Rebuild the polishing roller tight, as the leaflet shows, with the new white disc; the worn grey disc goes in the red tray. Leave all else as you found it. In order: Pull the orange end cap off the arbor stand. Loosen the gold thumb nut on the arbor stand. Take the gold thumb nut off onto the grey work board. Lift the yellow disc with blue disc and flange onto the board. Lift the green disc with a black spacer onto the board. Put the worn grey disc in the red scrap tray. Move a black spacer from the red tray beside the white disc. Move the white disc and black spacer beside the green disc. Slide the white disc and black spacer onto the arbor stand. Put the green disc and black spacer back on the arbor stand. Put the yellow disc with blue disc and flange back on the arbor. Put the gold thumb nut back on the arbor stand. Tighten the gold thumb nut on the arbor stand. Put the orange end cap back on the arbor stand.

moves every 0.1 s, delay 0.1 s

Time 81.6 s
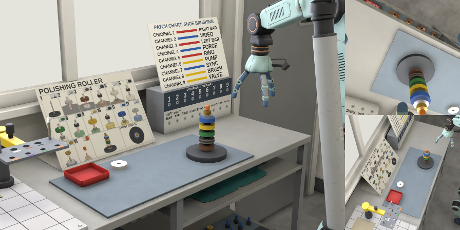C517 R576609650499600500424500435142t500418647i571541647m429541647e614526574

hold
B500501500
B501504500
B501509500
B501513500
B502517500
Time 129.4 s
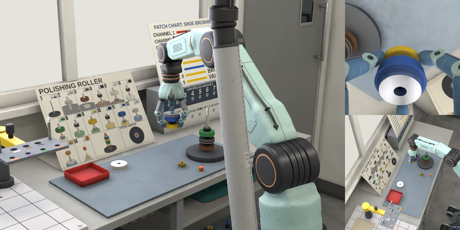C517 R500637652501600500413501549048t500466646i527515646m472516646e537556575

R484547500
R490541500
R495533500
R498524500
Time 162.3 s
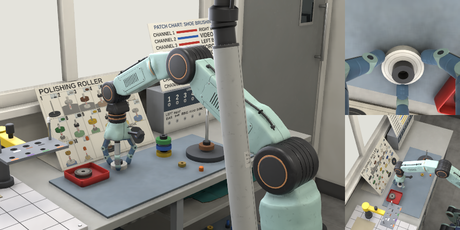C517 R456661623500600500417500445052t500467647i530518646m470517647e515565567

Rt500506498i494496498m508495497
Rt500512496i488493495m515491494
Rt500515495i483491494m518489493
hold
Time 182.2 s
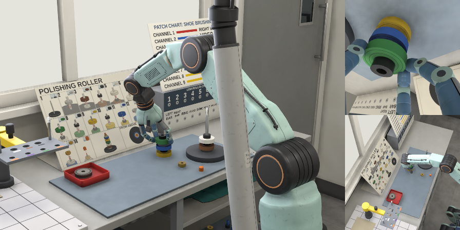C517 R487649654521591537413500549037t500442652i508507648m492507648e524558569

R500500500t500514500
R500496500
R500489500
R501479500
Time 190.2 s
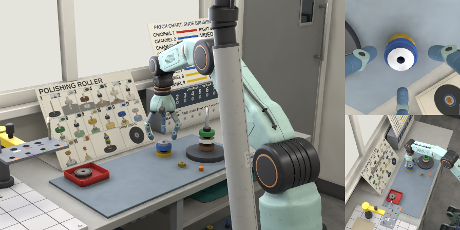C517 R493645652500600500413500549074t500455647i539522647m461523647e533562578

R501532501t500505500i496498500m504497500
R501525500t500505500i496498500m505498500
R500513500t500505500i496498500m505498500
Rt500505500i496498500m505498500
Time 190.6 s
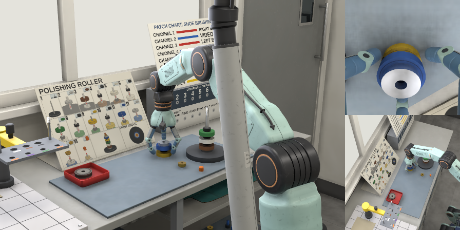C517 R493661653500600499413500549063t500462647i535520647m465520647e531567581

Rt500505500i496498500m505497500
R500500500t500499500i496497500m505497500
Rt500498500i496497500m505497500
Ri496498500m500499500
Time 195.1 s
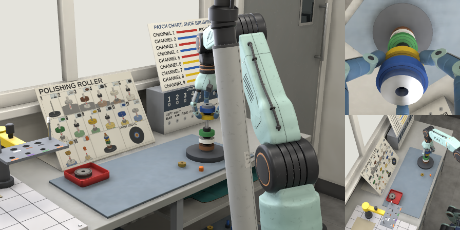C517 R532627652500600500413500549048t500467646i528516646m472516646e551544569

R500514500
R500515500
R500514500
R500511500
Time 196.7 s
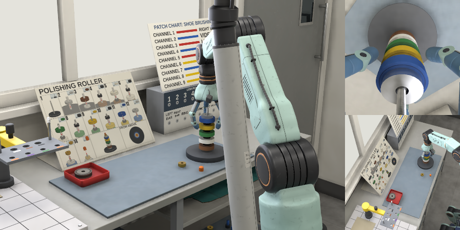C517 R532635653500600500413500549069t500457646i537521646m463521647e550546571

hold
R500495500
R500484500
R500473500
R500465500
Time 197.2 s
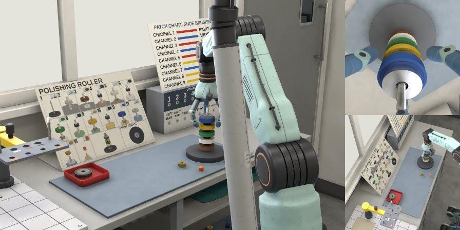C517 R532634652500600500413500549070t500457646i537521646m463521646e551546570

R500463500
R500466500
R497475496500498500500
R491486489500494500500
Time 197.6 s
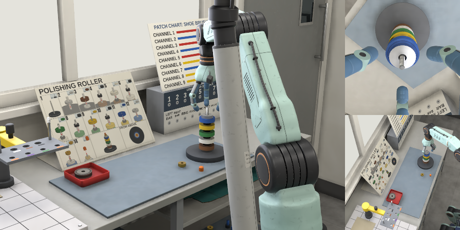C517 R532617652500600500413500549070t500457646i537521646m463521646e551543568

R482498479500487500500
R475511471500480500500
R472522467500473500500
R472530467499468500500
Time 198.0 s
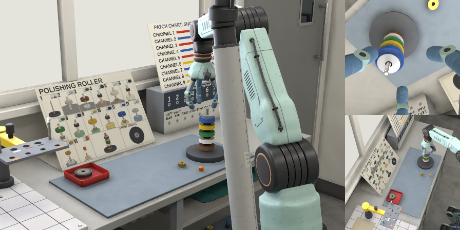C517 R525616644500600501405500532070t500457646i537521646m463521646e550539561

R475535471499466500500
R477541474500465500500
R481544478500468501500
R486544484499472501500
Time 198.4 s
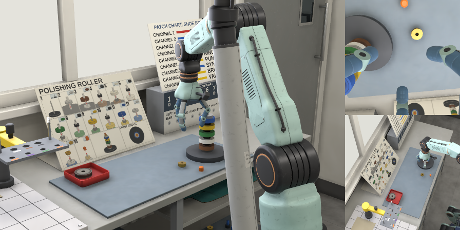C517 R514631631500600501402501482070t500457646i537521646m463521646e546537556

R491540490500478500500
R496531495500486500500
R499519498500493500500
R500508499
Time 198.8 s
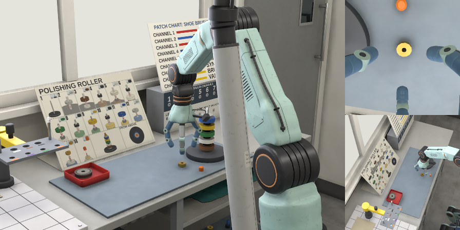C517 R510647626500600500412500452070t500457646i537521646m463521646e543540559

hold
hold
R500512499t500504500i496498500m504498500
R499523499
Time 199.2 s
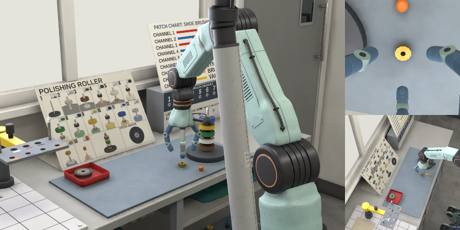C517 R510650626500600500414500449070t500457646i537521646m463521646e542540559

R499526499t500504500i496498500m504498500
R500522499t500504500i496498500m504498500
R501513500t500504500i496498500m504498500
Rt500504500i496498500m504498500
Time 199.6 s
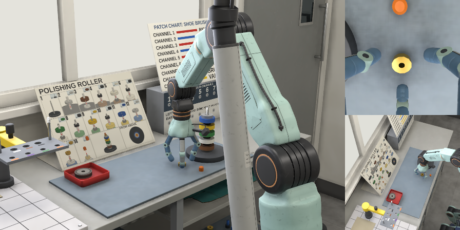C517 R510660625500600500414500449061t500461646i533519646m467519647e540544563

R500500500t500504500i496498500m504497500
Rt500504500i496498500m504497500
Rt500504500i496498500m504497500
Rt500504500i496498500m504498500
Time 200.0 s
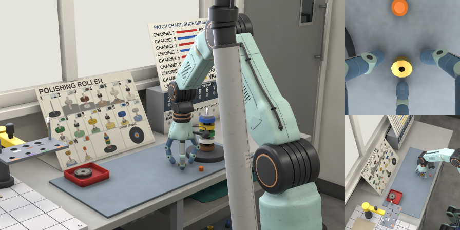C517 R510661625500600500414500449050t500466646i529517646m471516647e540544564

Rt500504500i496498500m504498500
Rt500504500i496498500m504498500
Rt500504500i496498500m504498500
Rt500504500i496498500m504498500
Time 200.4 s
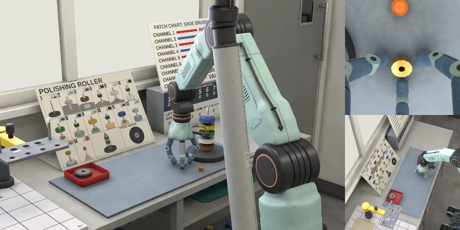C517 R510661625500600500414500449042t500471646i525515646m475514647e540544564

Rt500504500i496498500m504498500
Rt500504500i496498500m504498500
Rt500504500i496498500m504498500
Rt500504500i496497500m504498500
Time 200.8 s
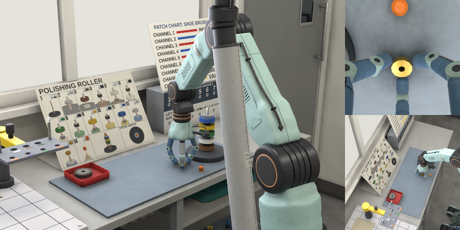C517 R510661625500600500414500449031t500476646i520512646m480511647e540544564

Rt500504500i496497500m504497500
Rt500504500i496497500m500499500
Rt500501499i498499499m503498498
Rt500505498i493496497m508495496
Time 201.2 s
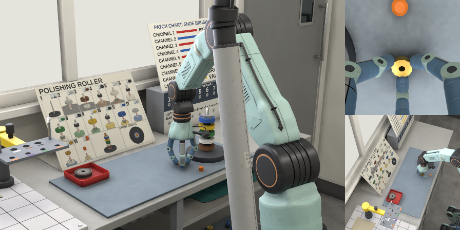C517 R510661625500600500414500449024t500479647i517510647m482510647e540544564

Rt500507497i491495495m511494495
hold
Rt500507497
hold
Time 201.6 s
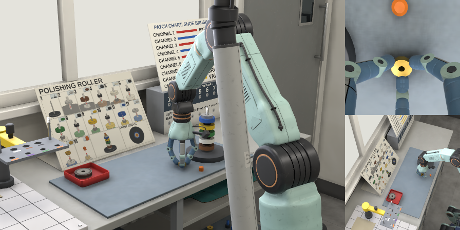C517 R510661625500600500414500449022t500480646i516509646m483509646e540544564

hold
R500495500i492495496
R500489500
R501479501500497501500
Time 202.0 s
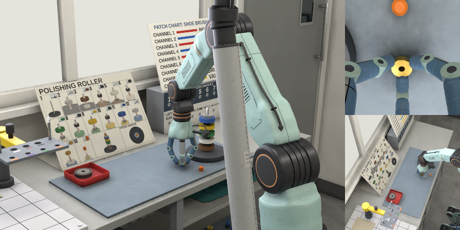C517 R510660625500600500414500449022t500480646i516509646m483510646e540544563

R502469502500492501500
R504461505500487500500
R507456508500482500500
R510455512499479500500
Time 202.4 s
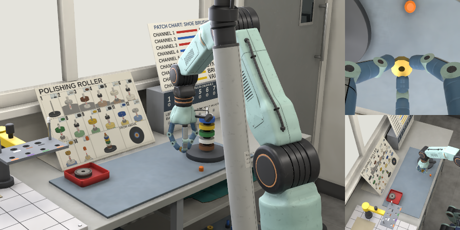C517 R511645627499600501423500437022t500480646i516509646m484510646e543539559

R513456516499477500500
R516458519500475500500t500509497i490494495m511493495
R519461522500475499500t500510496i488493494m512493494
R522464525500476499500i488493493m513492493
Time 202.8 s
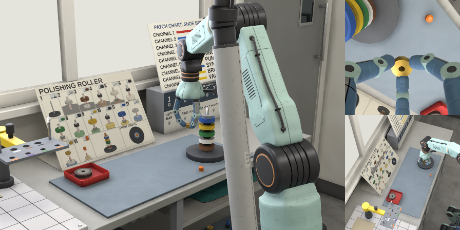C517 R517626634499600500450500413022t500480646i516509646m484509646e547537556

R524469528500478500500
R525475530500480500500
R524483528500484500500t500510495i488493494
R520492523500489500500
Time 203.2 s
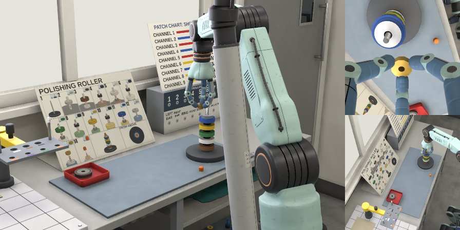C517 R528614646500600500480500402022t500480646i516509646m484509646e550539561

R513500515500494500500t500508496i490494495m511494495
R506502507t500507497i492495496m510495496
R501502502500499499500m509495496
R500500500
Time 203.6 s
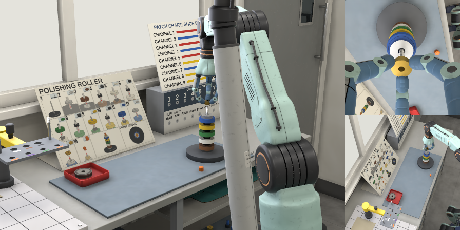C517 R533613652500600500488500401022t500480646i516509646m483509647e552543567

R500500500501500500500
hold
hold
hold
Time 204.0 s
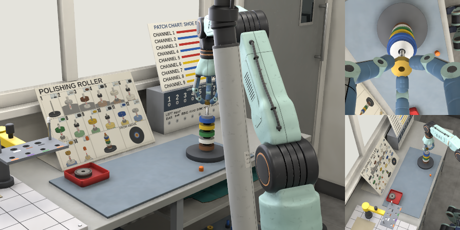C517 R533613652500600500488500401022t500480646i516509646m483509647e552542567

R499502499
R499504499
R500505500
R500506500
R500505500
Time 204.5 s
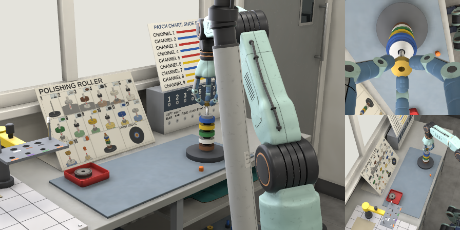C517 R532614652500600501488500401022t500480646i516509646m483509647e552542567

R500505500
R500506500
R499505500
R499504500
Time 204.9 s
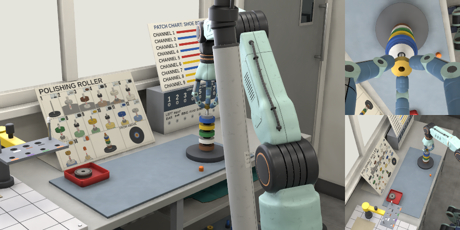C517 R532617652500600500488500401022t500480646i516509646m483509647e552543567

R500505500
R500506500
R500505500
R499505500
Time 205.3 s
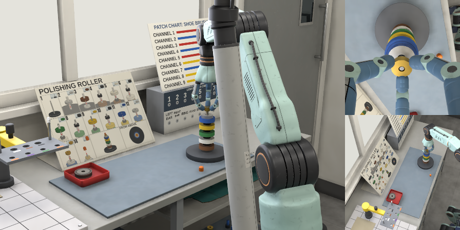C517 R532619652500600500488500401022t500480646i516509646m484509647e551543567

R499505500
R500505500
R500505500
hold
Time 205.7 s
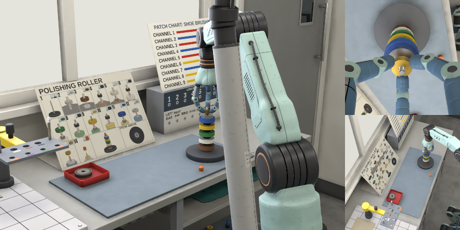C517 R533621652500600501488501401022t500480646i516509646m484509646e551543568

R499503500499500500500t500509496i489494495m510494494
R500500500t500510496i488494494m512493494
R500500500500500500500
hold
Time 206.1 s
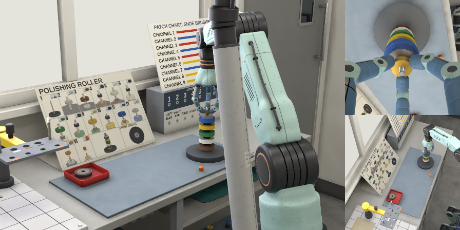C517 R532622652500600500488500401022t500480646i516509646m484509646e551543568

hold
hold
hold
R499500500499524500500
R499500500499549500500
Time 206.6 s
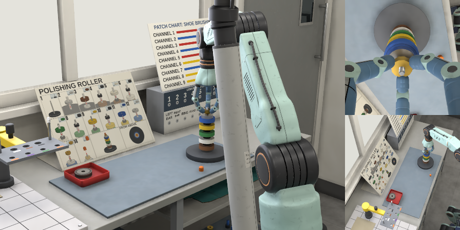C517 R533621652500600500488500401022t500480646i516509646m484509646e551543568

R499501500500557499500
R499501500500557499500
R499501500500558500500
R500501500500558500500
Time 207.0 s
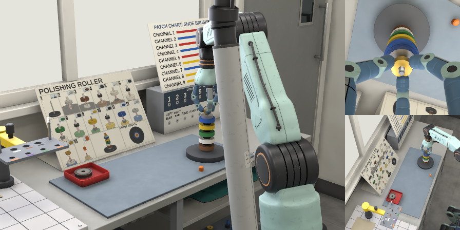C517 R532622652500600500415500448022t500480646i516509646m485510646e551544568

R500500500500557499500
R499501500500558499500i487494494m511491494
R499501500500558500500
R500500500500558500500
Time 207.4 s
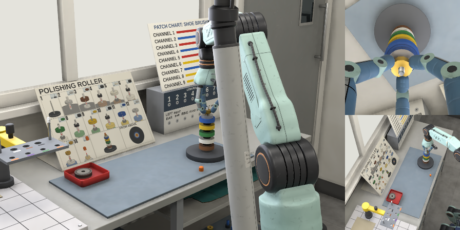C517 R532622652500600500405500532022t500480646i516509646m484509646e551544568

R500501500500558499500
R500501500500558499500
R500500499500558500500
R500501499501558500500i489494494m513493493
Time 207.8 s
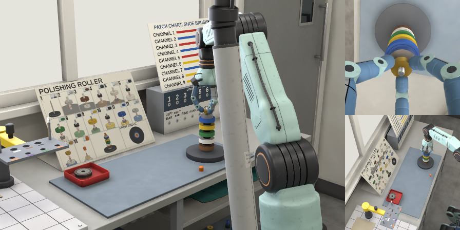C517 R532622652500600499464501593022t500480646i515509646m483509646e551544569

R500501500501558499500
R500500499500558499500
R500501500500559500500
R500501500500558500500
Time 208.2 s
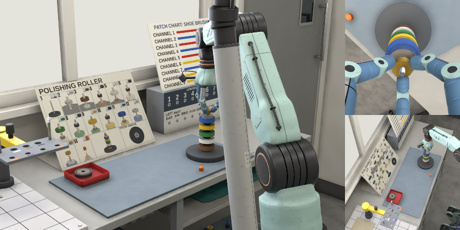C517 R532622652500600499548500588022t500481646i516510646m484510646e551544569

R500500499501558500500
R500500499501558499500
R500501499500558499500
R500501499500558500500
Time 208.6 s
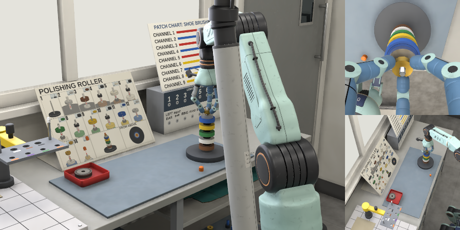C517 R533622652500600500596500529022t500481646i516510646m484510646e551544568

R500500499500558500500
R499500499500558499500
R499501499500558499500i487493494m511491494
R499501499500554499500
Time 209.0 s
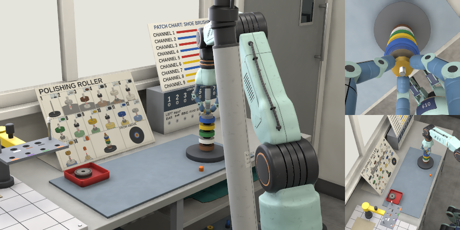C517 R533622652500600499577500436022t500481646i517509646m485510646e551544568

R500500499500533499500
R500500500500512500500
hold
Rt500509496i488495495m509492495
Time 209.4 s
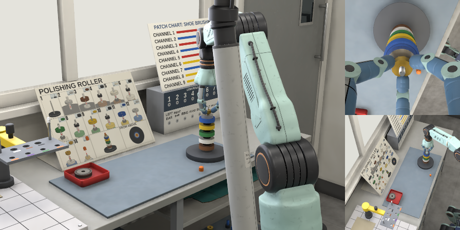C517 R533622652500600500545500411022t500480646i517509646m484510646e551544568

Rt500505498i493497498m505495498
R499501500500498500500t500502499i498499499m502498499
R499501500500493500500t500499500i501500500m499501500
R500501500500474500500t500497500i503501500m498502500
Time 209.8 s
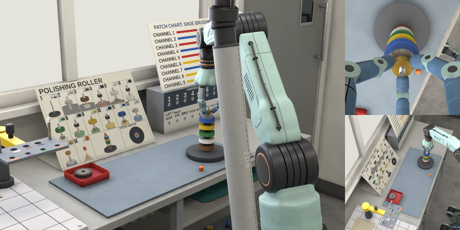C517 R533622652500600500548500412023t500480646i517510646m484510646e551544568

R500501500500454500500t500496500i503501500m497502500
R500500500499444500500
R500499500499443501500t500499500
R500500500500442501500i501501500m498501500
